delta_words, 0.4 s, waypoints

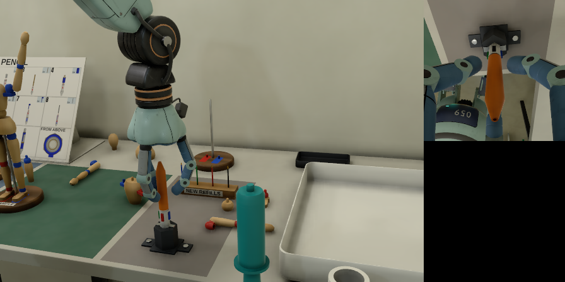R -101 326 696, 0 100 0, 60 0 -80, 31, tips 0 -23 147, 20 12 146, -20 11 146. Base. Camera 1202, -1 33 94, 100 4 0

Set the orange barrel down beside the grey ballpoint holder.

R cw 53 close 13t500508500i494497500m506497500 B500500500
